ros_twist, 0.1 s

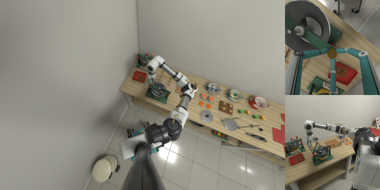R 518 -269 992, 0 0 -100, 61 80 0, 24, tips 0 -19 199, 16 9 199, -14 10 199. Camera 50 -27 1892, 38 -13 -92, -32 -95 0

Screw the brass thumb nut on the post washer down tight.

twist: {linear: {x: -0.004, y: -0.002, z: -0.008}, angular: {x: 0.08, y: -0.01, z: 2.11}}
gripper: {position: 0.025}
thumb: {thumb_x: 0.000, thumb_y: 0.000, thumb_z: 0.000}
index: {index_x: 0.000, index_y: 0.000, index_z: 0.000}
middle: {middle_x: 0.000, middle_y: 0.000, middle_z: 0.000}
